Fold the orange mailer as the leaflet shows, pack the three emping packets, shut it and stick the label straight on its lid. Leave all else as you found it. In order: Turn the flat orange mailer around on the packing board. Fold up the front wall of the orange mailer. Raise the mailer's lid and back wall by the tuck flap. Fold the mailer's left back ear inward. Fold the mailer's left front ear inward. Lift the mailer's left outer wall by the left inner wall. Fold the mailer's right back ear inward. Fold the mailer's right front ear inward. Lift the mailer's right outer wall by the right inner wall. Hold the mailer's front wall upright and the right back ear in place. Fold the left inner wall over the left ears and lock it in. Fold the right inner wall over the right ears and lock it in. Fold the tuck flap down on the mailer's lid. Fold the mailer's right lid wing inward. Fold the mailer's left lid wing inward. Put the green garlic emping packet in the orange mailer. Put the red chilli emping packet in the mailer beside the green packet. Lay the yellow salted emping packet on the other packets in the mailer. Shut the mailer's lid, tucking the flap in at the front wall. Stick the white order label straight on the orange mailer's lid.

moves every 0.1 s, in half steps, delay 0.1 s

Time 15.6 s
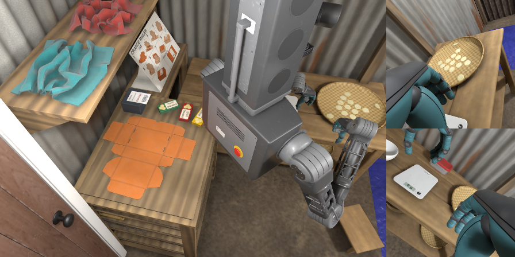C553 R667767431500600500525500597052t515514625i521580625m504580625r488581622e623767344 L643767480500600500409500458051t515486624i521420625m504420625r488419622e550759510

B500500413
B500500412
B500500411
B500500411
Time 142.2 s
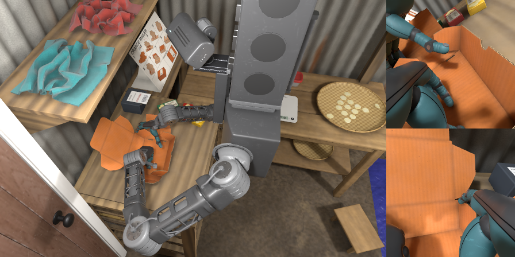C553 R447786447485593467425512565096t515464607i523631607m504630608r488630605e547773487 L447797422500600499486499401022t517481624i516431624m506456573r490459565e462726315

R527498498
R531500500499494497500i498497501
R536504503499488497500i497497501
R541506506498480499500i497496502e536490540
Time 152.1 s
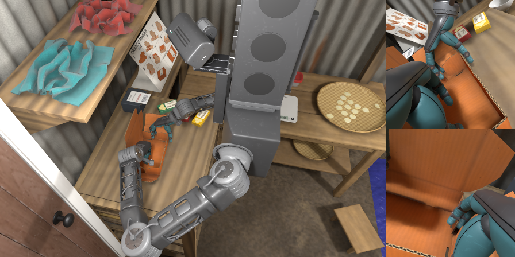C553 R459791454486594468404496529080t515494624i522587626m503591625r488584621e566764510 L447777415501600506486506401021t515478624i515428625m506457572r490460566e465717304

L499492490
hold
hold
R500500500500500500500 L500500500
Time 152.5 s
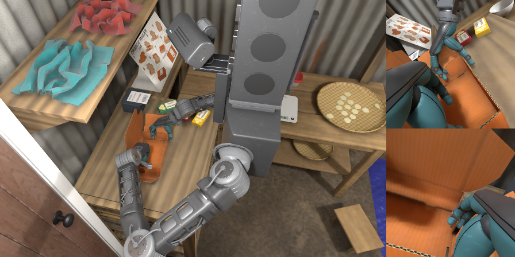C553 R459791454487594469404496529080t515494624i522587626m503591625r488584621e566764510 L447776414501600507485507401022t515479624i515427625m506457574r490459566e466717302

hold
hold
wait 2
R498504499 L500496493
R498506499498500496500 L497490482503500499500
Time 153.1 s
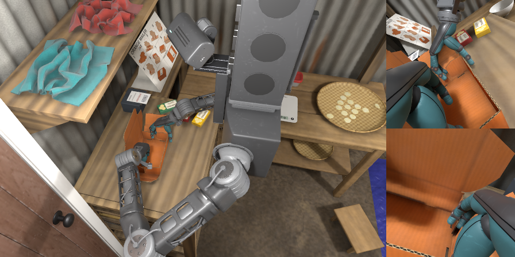C553 R459791455486594469404495529080t515494624i522588626m503591625r488584621e566764510 L447775414501600507485507401022t515479624i515427625m506457574r490459566e466716302

R498506499 L493476445511500497500
R497506501 L490466411518500497500
L488472388523500497500
L489486386525500496500
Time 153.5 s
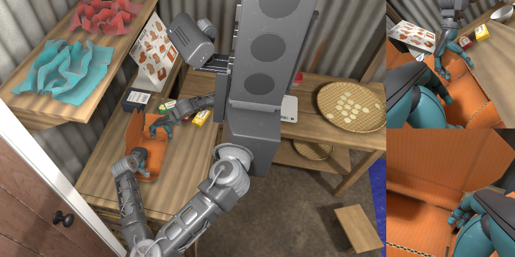C553 R459791454487594468404497529080t515494624i522587626m503591625r488584621e566764510 L445770400502599516486516402022t515479624i515427625m506457574r490459566e478713288

L487506390528500496500
L487524397528500496500
L488552414526500495500
L494572436524500495500e522508490
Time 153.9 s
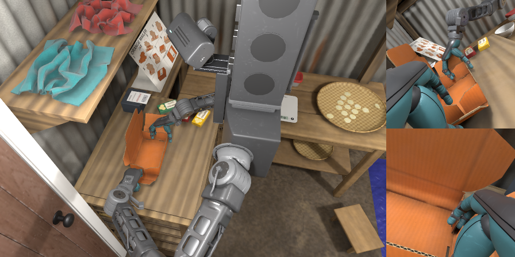C553 R459791454487594468404497529080t515494624i522587626m503591625r488584621e566764510 L443772379505594535486535407022t515479624i515427625m506457574r490459566e493710277

L500580481515498498500
L503570518510498499500
L505544526
L503516511
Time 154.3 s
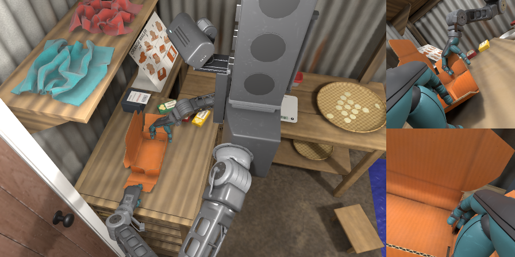C553 R459792454487594468404497529080t515494624i523587626m503591625r488584621e566764510 L443787376506589546488546412022t515479624i515427625m506457574r490459566e492716279

hold
hold
hold
hold
hold
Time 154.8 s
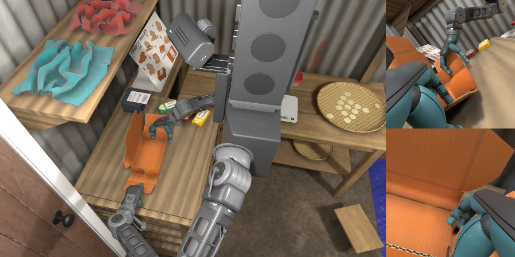C553 R459792454487594468404497529080t515494624i523587626m503591625r488584621e566764510 L443787377506589545488546412022t515479624i515427625m506457574r490459566e492716280

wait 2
L499480497t500501500i500499500
L498458496
L496444495
L498438496
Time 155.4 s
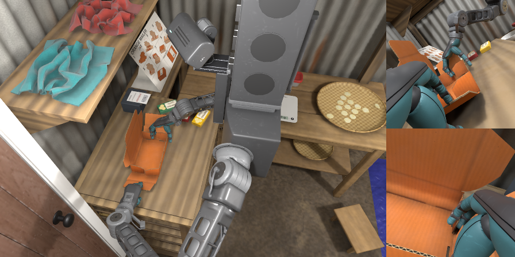C553 R459792454487594468404497529080t515494624i523587626m503591625r488584621e566764510 L443782376506589545488546412023t515480624i515426625m506457574r490459566e493715279

L497432501
L497432512497500501500
L501452549486502503500
L504476586476502505500
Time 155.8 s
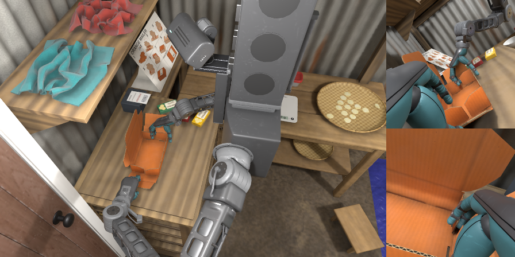C553 R459792454487594468404497529080t515494624i523587626m503591625r488584621e566764510 L442767380505591541487541410024t515480624i515426625m506457574r490459566e493710277

L506498611471502506500e423518552
L506514615468500507500e411518568
L506530615470500508500e405516585
L507544614473502507500
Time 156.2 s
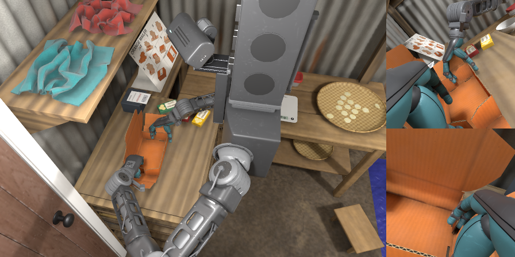C553 R459792454487594468404497529080t515494624i523588626m503591625r488584621e566764510 L443770403501598520485520403024t515480624i515426625m506457574r490459566e475714291

L507558606473500507500
L509570594475498506500
L508580565481498500500
L506582534488500497500
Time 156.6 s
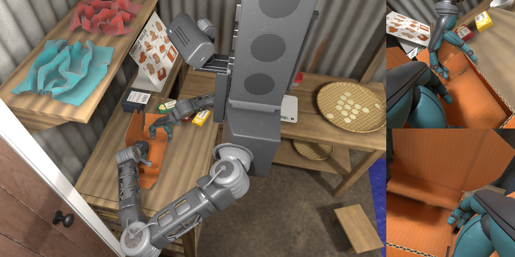C553 R459792455487594468404497529080t515494624i522588626m503591625r488584621e566764510 L444782421498600504484504401024t515480624i515426625m506457574r490459566e462718308

L503568511494500499500
L501550503
L498536499
L501528498e500504504
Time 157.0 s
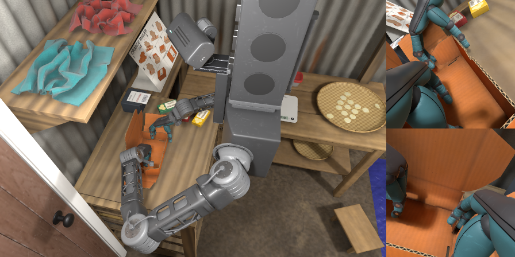C553 R459792454487594468404497529080t515494624i523588626m503591625r488584621e566764510 L445796423500600500484500401024t515480624i515426625m506457574r490459566e461725316

L501524498e500504504
L500522500
hold
L503524495
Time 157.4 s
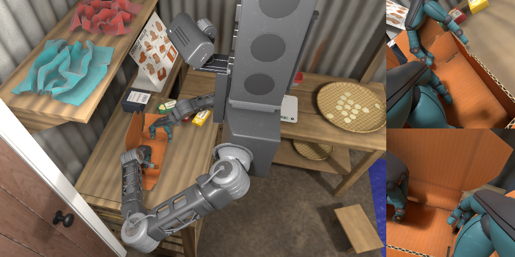C553 R459792454487594468404497529080t515494624i523587626m502591625r488584621e566764510 L444797424499600500484500401025t516482624i515427625m506457574r490459566e460725317

Lt499493500i501504500m500500499r500500499
Lt499488499i501509499m500500497r500500497
R502500501 Lt499484498i501513498
R502492501t499493498i498512497m501508498r499512499 Lt499485498i501512498m500500497r500500497
R499480502t501479491i499525492m501526491r500527495 L505522499t499490499i500503500m500500497r500500497
